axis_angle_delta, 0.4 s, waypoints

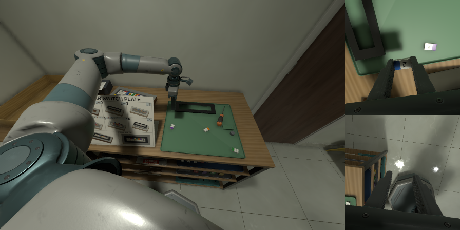R 405 -498 240, 0 1 -100, -94 -35 -1, 44. L 601 269 120, -1 -1 -100, -94 -33 1, 35. Base. Head 27 50. Camera 124 34 665, 57 29 -77, 45 -89 0

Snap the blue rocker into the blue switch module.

right position: 0.0 0.0 0.0; rotation: -0.98 -0.19 0.07 0.1
left position: 1.2 16.6 0.0; rotation: 0.07 -0.08 -0.99 4.9; gripper: 2.5
base: 0.0 0.0 0.0
